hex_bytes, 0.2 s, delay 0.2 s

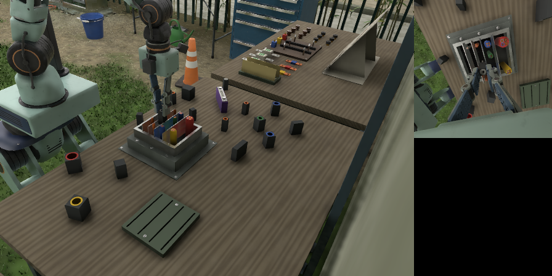R -111 510 822, 1 100 0, 83 -1 -56, 19. Base. Camera 660, 3 60 80, 100 -5 0

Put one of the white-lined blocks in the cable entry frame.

7FF7FE847800800800FFF800800800
